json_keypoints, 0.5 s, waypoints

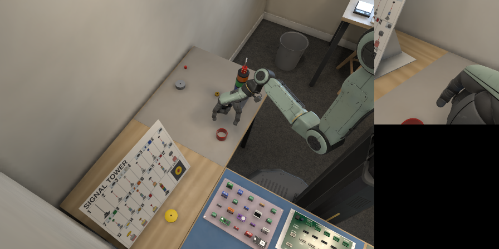R 448 -44 88, -9 42 -90, 98 22 0, 51, tips 19 8 149, 19 104 150, 8 52 89, -13 48 80. Base. Camera 264 647 1178, 25 -46 -85, -88 -47 -1
{"arm": {"points": [458.8, -94.6, 196.1, 412.8, -52.1, 87.7, 482.5, -36.3, 87.8], "thumb": [19.3, 7.5, 148.8], "index": [19.4, 104.1, 150.5], "middle": [8.2, 52.0, 88.9], "ring": [-13.4, 48.0, 79.8]}, "base": [0.0, 0.0, 0.000]}

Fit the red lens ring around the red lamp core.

{"arm": {"points": [456.7, -83.0, 173.9, 410.2, -42.1, 65.3, 478.8, -25.2, 65.2], "thumb": [19.3, 9.5, 148.8], "index": [19.4, 104.2, 150.5], "middle": [8.2, 52.0, 89.1], "ring": [-13.4, 47.9, 79.7]}}
